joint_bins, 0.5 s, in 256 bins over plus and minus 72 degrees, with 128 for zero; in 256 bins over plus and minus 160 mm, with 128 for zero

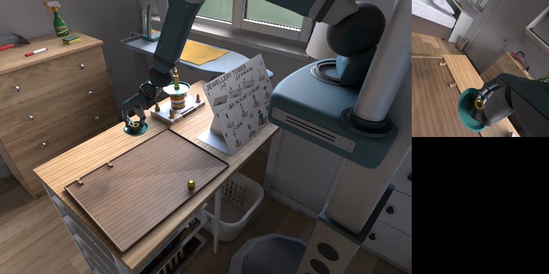R joints -27 61 95 -13 0, 596 289 978, 0 0 -100, 89 45 1, 17, tips 15 31 123, 24 63 125, 6 64 125. Torso joints 876. Base. Camera -140 668 1534, 56 -56 -61, -71 -71 0

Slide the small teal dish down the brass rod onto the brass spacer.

145 115 131 138 128 6 128 128 128 128 128 128 128 128 128 128 128 128 128
